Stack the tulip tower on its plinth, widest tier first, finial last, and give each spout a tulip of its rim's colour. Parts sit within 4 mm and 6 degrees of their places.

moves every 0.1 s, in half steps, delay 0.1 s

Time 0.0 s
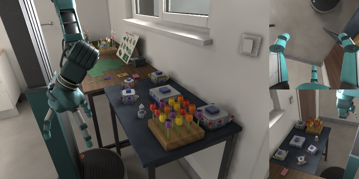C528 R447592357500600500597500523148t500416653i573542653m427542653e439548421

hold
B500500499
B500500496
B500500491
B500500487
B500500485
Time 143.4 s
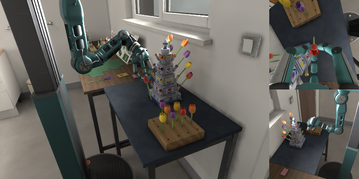C528 R506600478524595480417530547023t500481653i517510653m482510653e431570457

R482484608496486489500
R482482608496484489500
R482482607496484489500
R485486601498486489500
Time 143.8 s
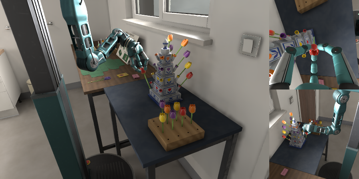C528 R503596498533592479416539537023t500481653i517510653m482510653e436570463

R489490591499486492500
R495496568499488494500
R497502542
R499502518
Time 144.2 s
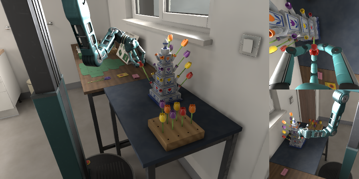C528 R501594518542589481416546528023t500481653i517510653m482510653e439569474

R501500504502498500500
hold
R500500498
R500502498
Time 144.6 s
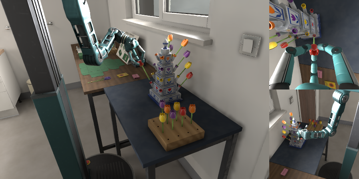C528 R501594520543589482415546527023t500481653i517510653m482510653e439568476

R504510499498500500500
R509520495496500499500
R513526494
R515530492
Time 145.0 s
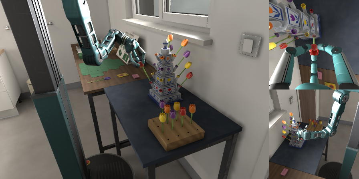C528 R502596520543588481416547526023t500481653i517510653m482510653e440568475

R515532492
R513530494
R507526497498500498500
R500520498497500493500
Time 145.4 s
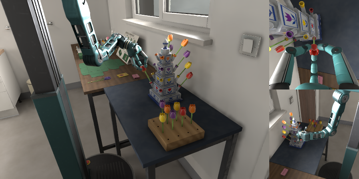C528 R505604518543588480416547526023t500481653i517510653m482510653e440569474

R500510500
hold
R500500502
hold
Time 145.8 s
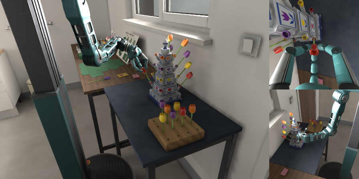C528 R505606518545587479417549526023t500481653i517510653m482510653e439569474

R500500500t500502499i498498499m502498499
Rt500501500i499499500m501499500
Rt500499500i501500500m499500500
Rt500498500i501501500m499501500
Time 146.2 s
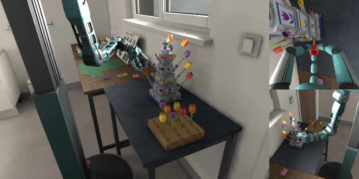C528 R505606518545587479417549526024t500481653i517510653m482510653e439569474

Rt500498500i502501500m498501500
Rt500497500i502501500m498501500
Ri502501500m498501500
Rm499500500
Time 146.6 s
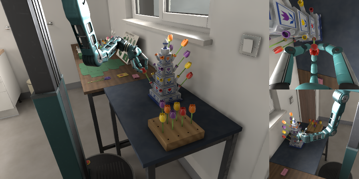C528 R505606518545587479417549526027t500479653i519511653m481511653e439569474

R500498500t500498500i501501500m499501500
R493488503t500495500i504502500m496502500
R487474506
R481458505500502500500
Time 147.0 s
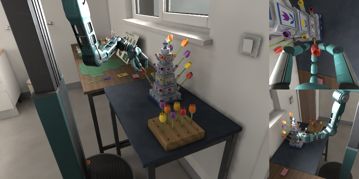C528 R504604519545587479417549526034t500474653i522513653m478513653e439569474

R478448498
R486456475501506504500
R499472445503510507500
R514490419503514509500m500500499
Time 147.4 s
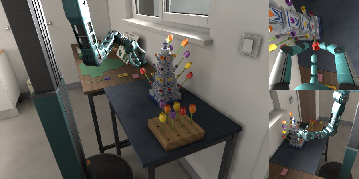C528 R501595516543588479417548529039t500472653i524514653m476514653e439569472

R524504403502516511500
R530514395504516511500
R530518395504516511500
R527518397504516511500
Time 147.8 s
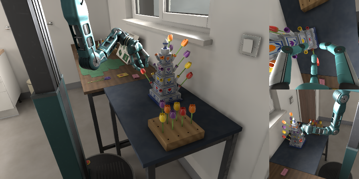C528 R506596494533592477417540540039t500472653i524514653m476514652e435570462

R527518399504516511500
R527516397506514511500
R529516397506514511500
R527516397506516511500
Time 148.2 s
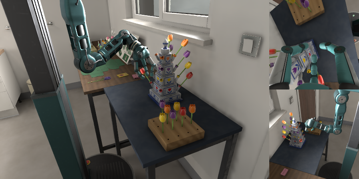C528 R510599474523595478419531550039t500472653i524514653m476514652e432570458

R528514395506516511500
R528512395509514510500
R526512395509514508500
R524510392509514508500
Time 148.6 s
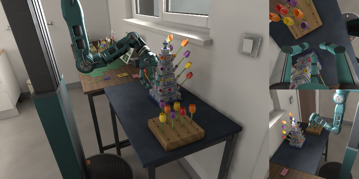C528 R516603449511598484424519562039t500472653i524514653m476514652e435570459

R524510392511514508500
R522510392511514508500
R520512394511512506500
R515516399512510504500
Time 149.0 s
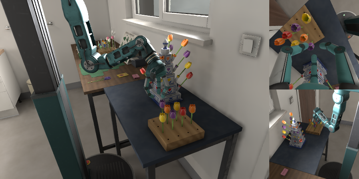C528 R521605425504600492430508571039t500472653i524514653m476514652e446569456

R509518410512508504500
R503516434508506503500
R501512460504504503500
R499506484
